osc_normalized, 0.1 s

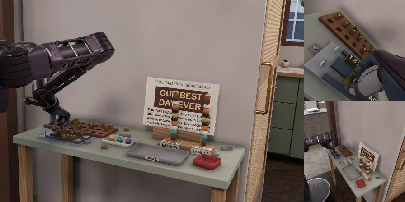R 394 15 37, 0 -4 -100, 99 14 0, 6, tips 13 26 104, 14 51 105, 6 37 55, -8 34 50, -18 34 45. Base. Camera -541 -975 462, 83 51 -21, 53 -85 5

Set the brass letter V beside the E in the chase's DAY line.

[0.001, -0.007, -0.015, 0.000, 0.000, 0.000, 1.00, 0.000, -0.015, 0.006, -0.003, 0.013, 0.007, 0.000, 0.000, -0.007, 0.001, 0.003, -0.007, 0.001, -0.003, -0.009, 0.000, 0.000, 0.000]
